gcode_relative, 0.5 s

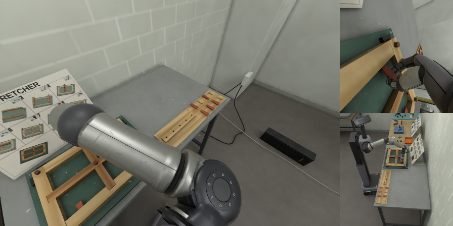R 531 -199 34, -33 6 -94, -11 -99 -2, 16, tips 13 25 104, 20 53 105, 6 54 105, -8 36 47. Base. Head -56 48. Camera 96 -67 588, 37 -55 -74, -83 -56 0

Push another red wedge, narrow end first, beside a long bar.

G91 G1 X-1.2 Y-0.3 Z-6.1 A-2.2 B-11.2 C0.2 S1.5
